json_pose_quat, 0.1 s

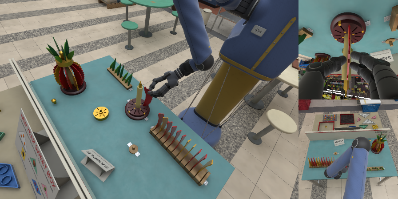R 699 -325 180, 64 -41 -65, 56 83 2, 8, tips 0 -16 177, 15 15 178, -15 15 178. Base. Camera 1217 12 813, -55 -36 -76, -67 74 13
{"arm": {"position": [0.699, -0.325, 0.180], "rotation": [0.401, 0.269, 0.869, -0.112], "gripper": 0.008, "thumb": [0.000, -0.016, 0.177], "index": [0.015, 0.015, 0.178], "middle": [-0.015, 0.015, 0.178]}, "base": [0.000, 0.000, 0.000]}

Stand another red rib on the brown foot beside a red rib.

{"arm": {"position": [0.688, -0.312, 0.196], "rotation": [0.402, 0.262, 0.871, -0.106], "gripper": 0.012, "thumb": [0.000, -0.018, 0.177], "index": [0.015, 0.017, 0.178], "middle": [-0.015, 0.017, 0.178]}}
